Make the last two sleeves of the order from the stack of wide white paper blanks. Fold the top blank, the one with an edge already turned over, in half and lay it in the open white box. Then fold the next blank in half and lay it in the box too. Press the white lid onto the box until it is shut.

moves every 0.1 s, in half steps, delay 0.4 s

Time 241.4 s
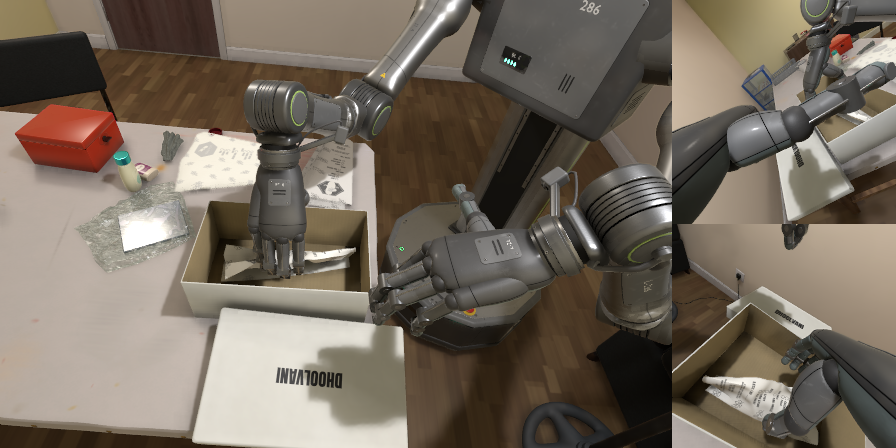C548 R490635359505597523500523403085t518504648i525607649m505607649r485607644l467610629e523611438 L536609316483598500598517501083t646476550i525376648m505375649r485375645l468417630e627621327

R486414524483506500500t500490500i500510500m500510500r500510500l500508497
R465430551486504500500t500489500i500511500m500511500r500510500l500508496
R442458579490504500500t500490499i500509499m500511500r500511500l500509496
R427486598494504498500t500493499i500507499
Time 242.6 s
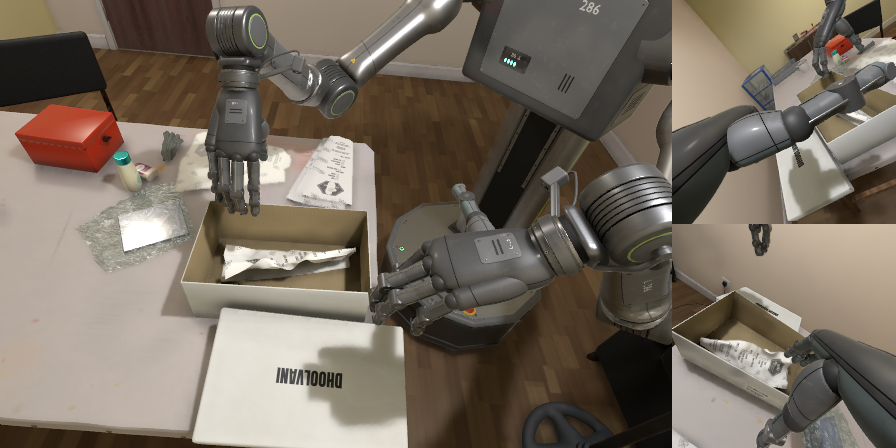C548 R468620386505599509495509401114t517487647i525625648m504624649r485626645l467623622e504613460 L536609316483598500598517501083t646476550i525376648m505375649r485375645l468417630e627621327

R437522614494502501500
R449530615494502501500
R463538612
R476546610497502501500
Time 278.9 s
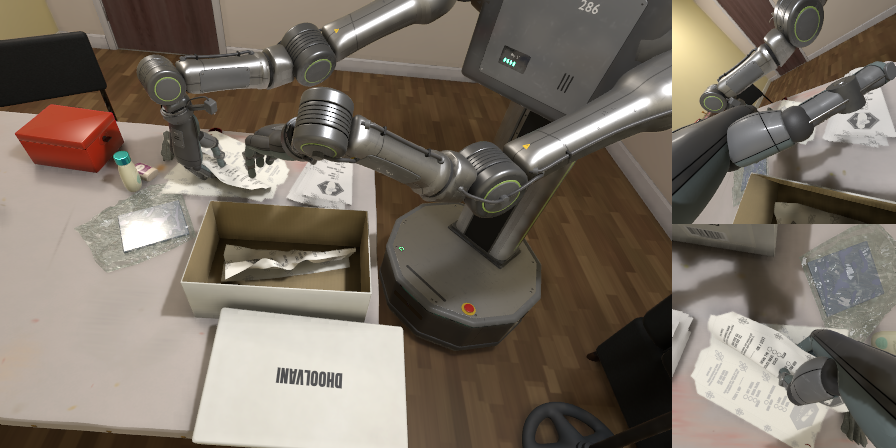C548 R439653440543566562469575441000t525572636i525584649m505582648r485582644l467582631e491598470 L480624389487599503551510414083t646476550i525376648m505375649r485375645l468417630e572605378

L490566510499504502500
L495554504
L497542501497502501500
L499534497
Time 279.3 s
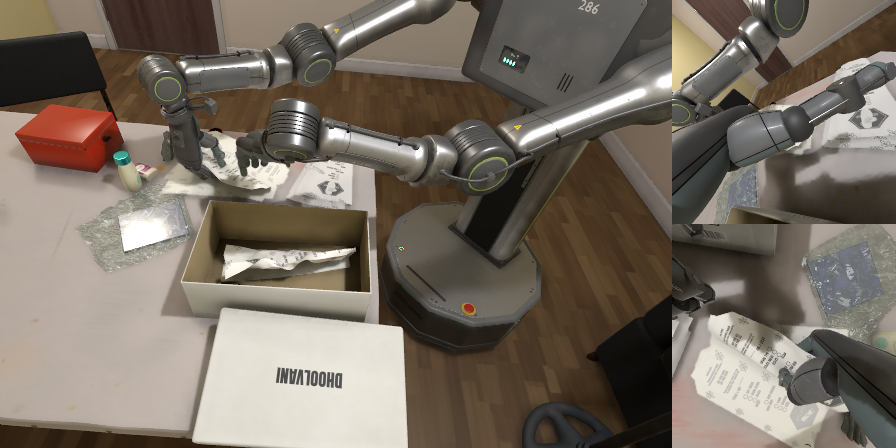C548 R439653440543566562469575441000t525572636i525584649m505582648r485582644l467582631e491598470 L473636400488599503540508409083t646476550i525376648m505375649r485375645l468417630e568600384

L501530496
L502526497
L502516497
hold
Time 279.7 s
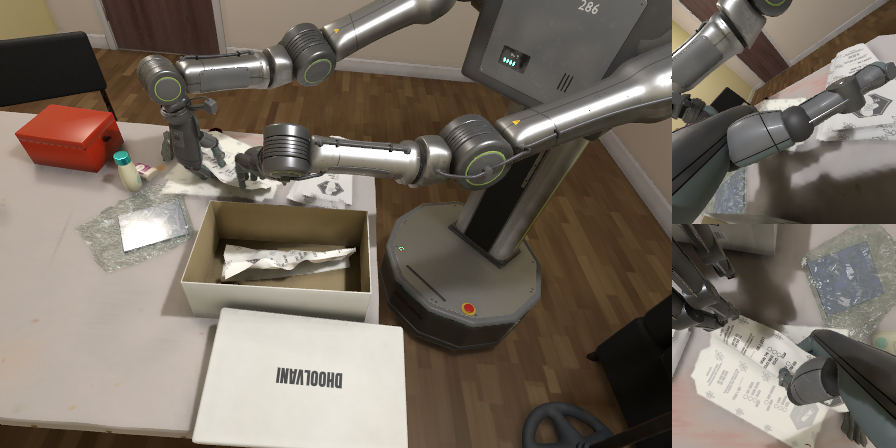C548 R439653440543566562469575441000t525572636i525584649m505582648r485582644l467582631e491598470 L472647401488599502538507408083t646476550i525376648m505375649r485375645l468417630e567598386

L506500499
hold
hold
hold
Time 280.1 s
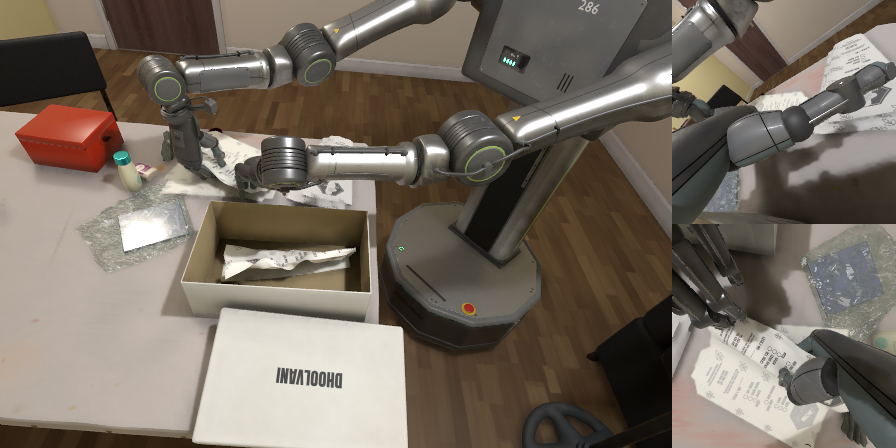C548 R439653440543566562469575441000t525572636i525584649m505582648r485582644l467582631e491598470 L471652400488599502538506408083t646476550i525376648m505375649r485375645l468417630e566596386

L506496502
L509494501
hold
hold
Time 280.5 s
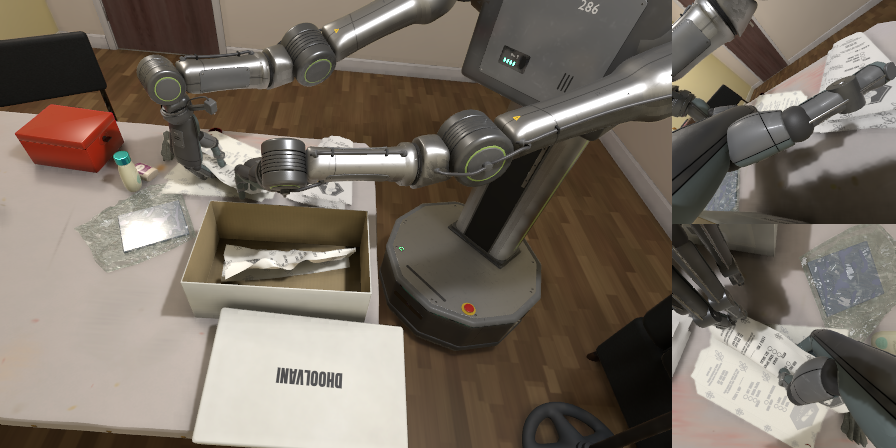C548 R439653440543566562469575441000t525572636i525584649m505582648r485582644l467582631e491597470 L471653400488599502538506408083t646476550i525376648m505375649r485375645l468417630e566596385

hold
hold
L504506501
L506512499
L504518498
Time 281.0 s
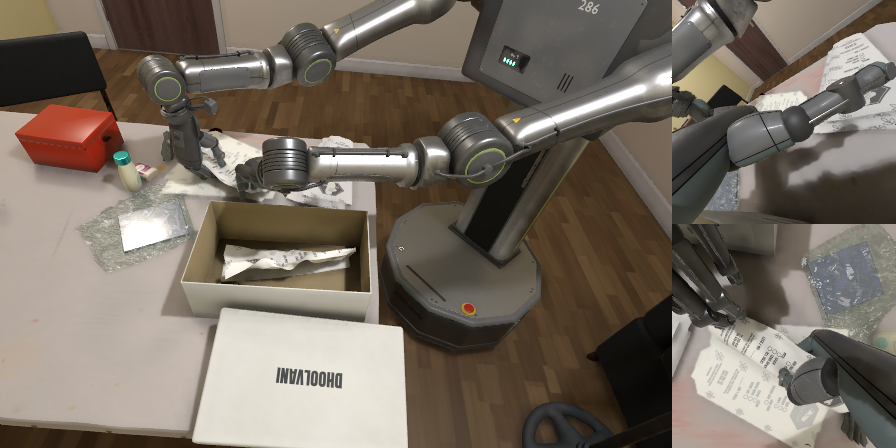C548 R439653440543566562469575441000t525572636i525584649m505582648r485582644l467582631e491597470 L471652400487599502538506408083t646476550i525376648m505375649r485375645l468417630e567597385

L504518498
L504518498
L506518499
L506512499
hold
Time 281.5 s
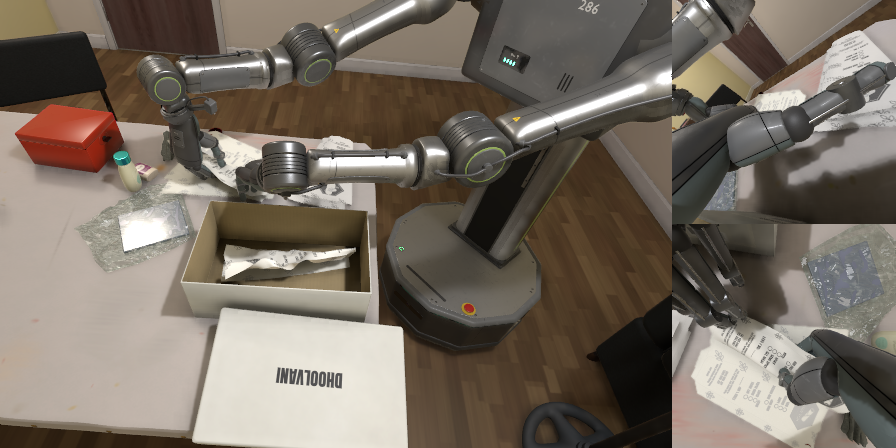C548 R439653440543566562469575441000t525572636i525584649m505582648r485582644l467582631e491597470 L471654400488599502538506408083t646476550i525376648m505375649r485375645l468417630e566596385

L507498500
hold
hold
hold
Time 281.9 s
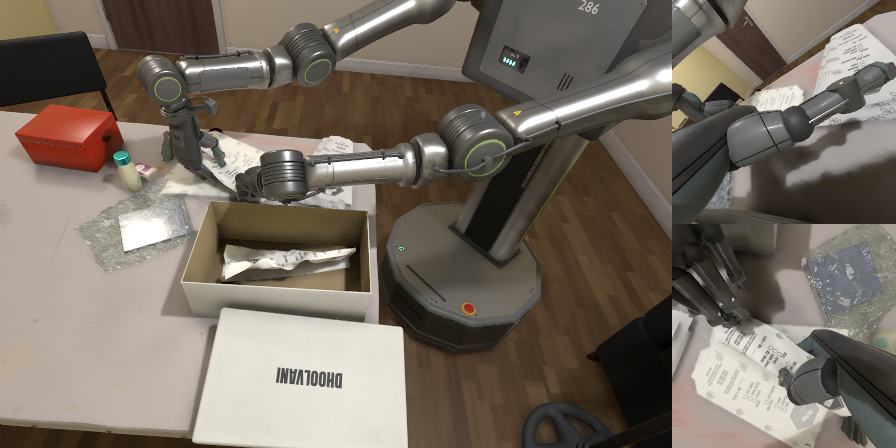C548 R439653440543566562469575441000t525572636i525585649m505582648r485582644l467582631e491598470 L471658399488599502538506408083t646476550i525376648m505375649r485375645l468417630e565593385

hold
Rt495473512
Rt495468511
Rt496470509
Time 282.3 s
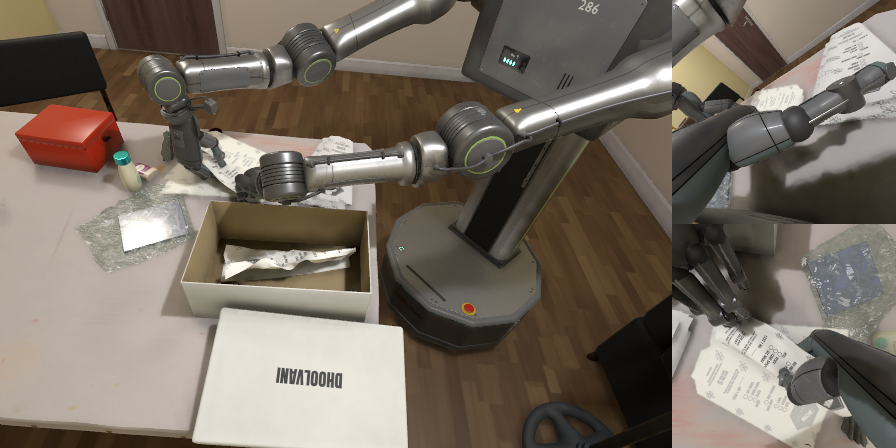C548 R439653440543566562469575441000t525572636i525585649m505582648r485582644l467582631e491597470 L470658399488599502538506408083t646476550i525376648m505375649r485375645l468417630e565592385

Rt498479503
hold
Rt499493501
hold
hold
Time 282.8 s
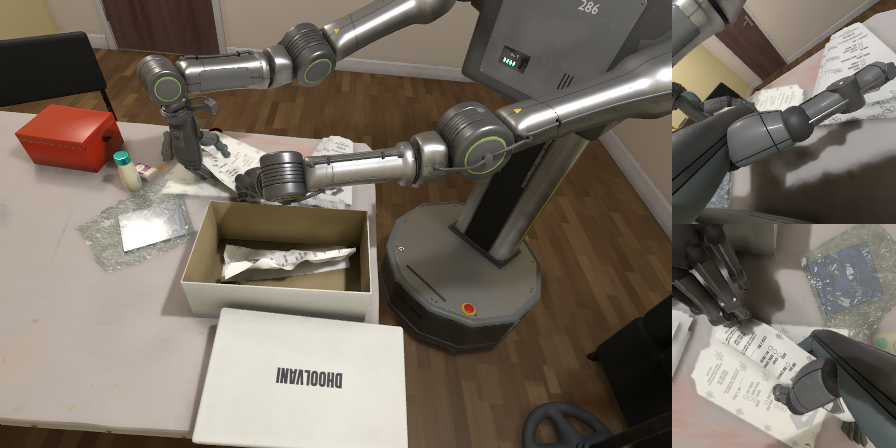C548 R439653440543566562469575441022t520543647i525584649m505582648r485582644l467582631e491597470 L470658399488599502538506408083t646476550i525376648m505375649r485375645l468417630e565592385

hold
Rt499496500
Rt497478500
Rt495471501
hold
Rt497484500
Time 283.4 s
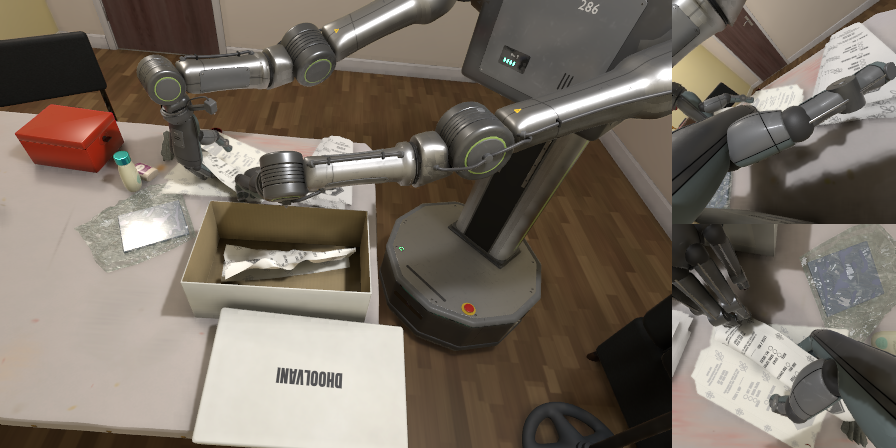C548 R439653440543566562469575441034t519531648i525584649m505582648r485582644l467582631e491597470 L470658399488599502538506408083t646476550i525376648m505375649r485375645l468417630e565592385

Rt498486498
Rt498489498
hold
hold
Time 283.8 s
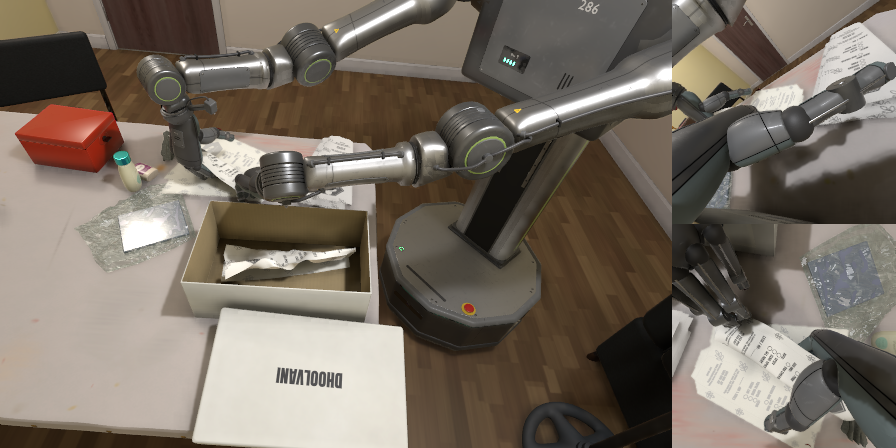C548 R439653440543566562469575441062t514503649i525584649m505582648r485582644l467582631e491597470 L470658399488599502538506408083t646476550i525376648m505375649r485375645l468417630e565592385

R501496498494498505500
R497490491488496511500
R490490476484496513500
R483492464484498513500
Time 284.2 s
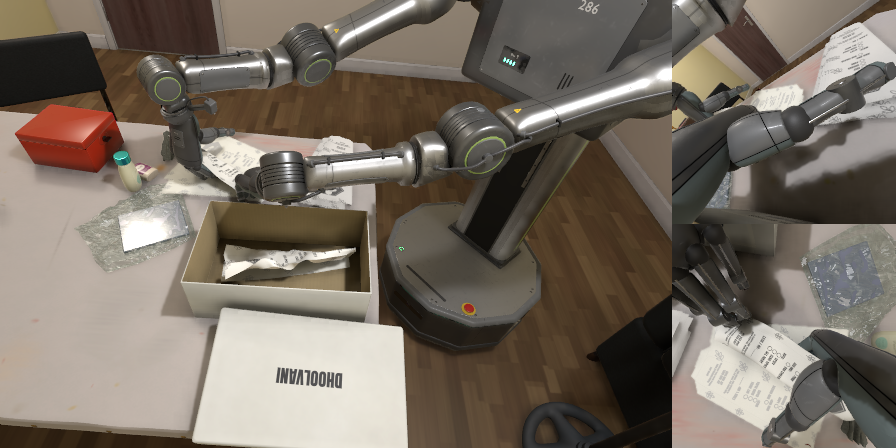C548 R439653440543566562469575441074t512491647i525584649m505582648r485582644l467582631e491597470 L470658399488599502538506408083t646476550i525376648m505375649r485375645l468417630e565592385

R479494457483498510500
R477494453482498512500
R473490450479498513500
R475486452477500513500
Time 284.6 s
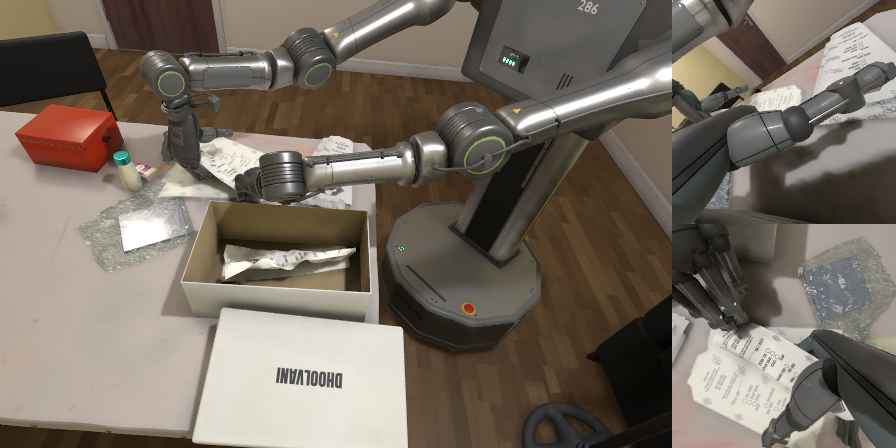C548 R437652438538572558466569436076t512491647i525584649m505585649r485582644l467582631e491601472 L470658400488599502538506408083t646476550i525376648m505375649r485375645l468417630e565592385

R480468462477500513500
R488452475479500513500
R496442488483500510500
R502444494486500507500
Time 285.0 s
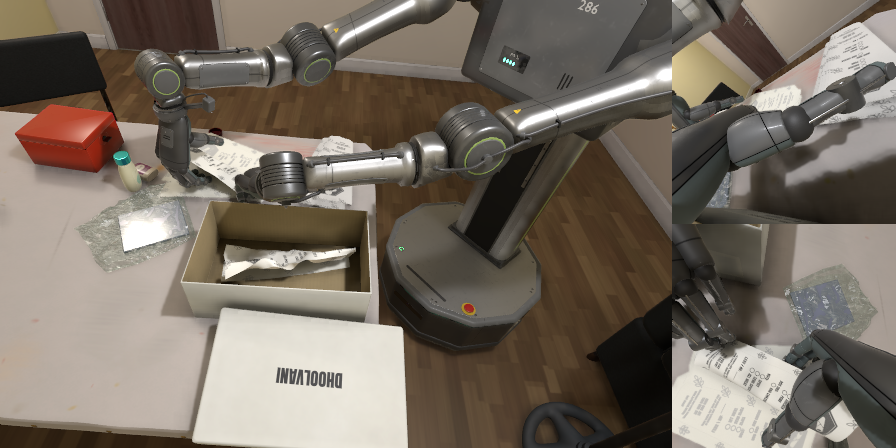C548 R432652429532580550463559429076t512491647i525584649m505585649r485582644l467582631e491597469 L470658399488599502538506408083t646476550i525376648m505375649r485375645l468417630e565592385

R504460498
hold
hold
hold
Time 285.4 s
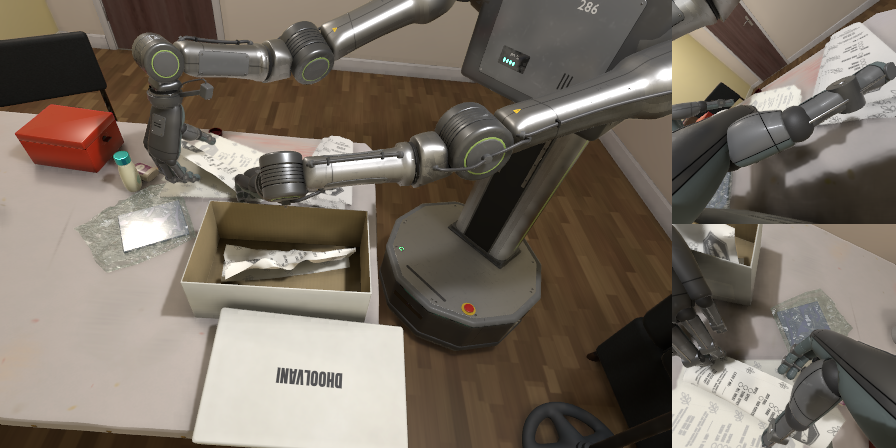C548 R429645423526588540459548422076t512491647i525584649m505585649r485582644l467582631e490597472 L470658399488599502538506408083t646476550i525376648m505375649r485375645l468417630e565592385

hold
hold
hold
hold
R503496502
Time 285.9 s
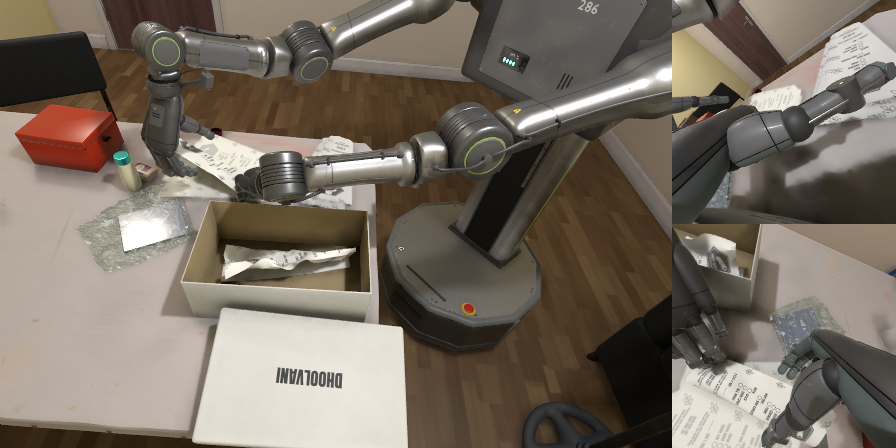C548 R429641423525589538459545421076t512491647i525584649m505585649r485582644l467582631e489598474 L470658399488599502538506408083t646476550i525376648m505375649r485375645l468417630e565592385

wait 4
R511476502496502502500
R519456508491502503500
R534454518485502504500
R547466530482500505500
R559482538482500505500
R571498545481500504500
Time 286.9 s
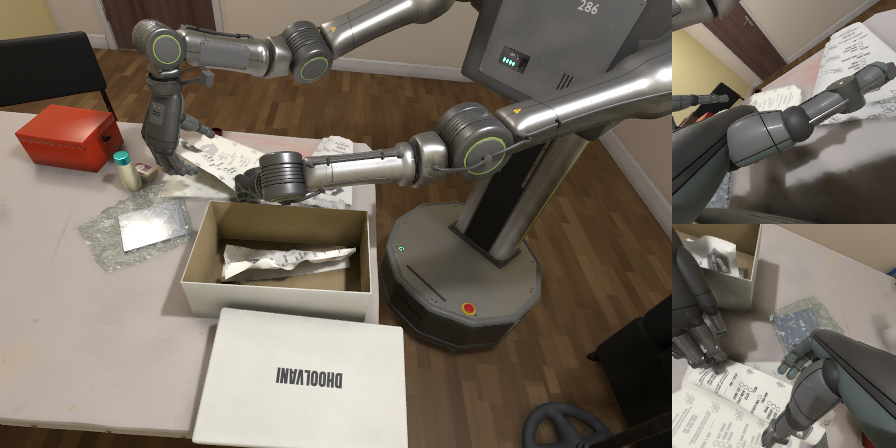C548 R429640424525590537458544421076t512491647i525584649m505585649r485582644l467582631e489598474 L470658399488599502538506408083t646476550i525376648m505375649r485375645l468417630e565592385

R579514554481502504500
R586528558478502504500
R589538558478502504500
R576548544482500502500
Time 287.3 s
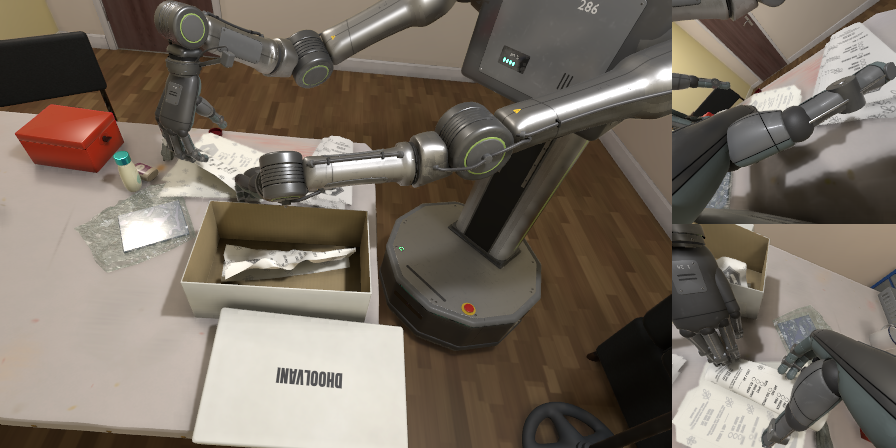C548 R437634428521594527456534417076t512491647i525584649m505585649r485582644l467582631e490607486 L470658399488599502538506408083t646476550i525376648m505375649r485375645l468417630e565592385

R556560528489500502500
R532562510
R519556501
R508542496498500499500
